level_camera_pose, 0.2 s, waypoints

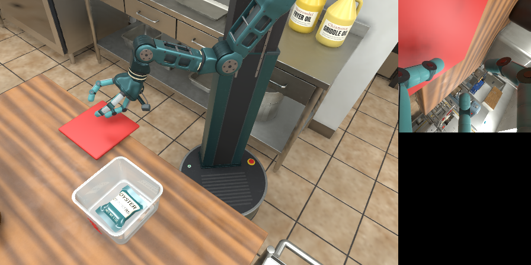R -253 677 655, -75 52 -42, -45 -86 -25, 65, tips 0 -42 152, 35 20 152, -35 20 152. Camera 752, 7 76 65, 100 -10 0
R437669414425552458455414475065t500500500i500500500m500500500

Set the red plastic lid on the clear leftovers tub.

R444670422421544456462410478043t500512500i490494500m510494500
